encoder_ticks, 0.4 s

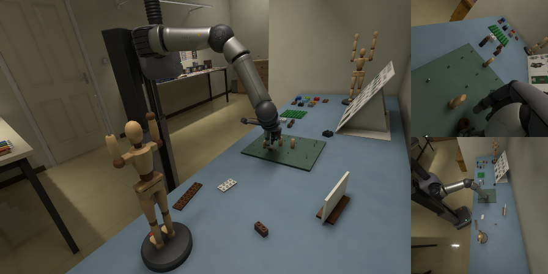R joints 91 1 -21 67 90 -53 -136, 520 -175 762, -5 3 -100, 50 87 0, 16, tips 12 20 105, 13 59 105, 5 36 62, -8 34 55. Torso joints 827. Base. Camera 432 -922 1143, -22 89 -40, 98 19 -12
3080,2062,1812,2812,3075,1443,501,16,12,20,105,13,59,105,5,36,62,-8,34,55,827,0,0,2048

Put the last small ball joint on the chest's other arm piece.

3057,2069,1814,2784,3073,1446,507,15,12,19,105,13,59,105,5,36,62,-8,34,55,827,0,0,2048
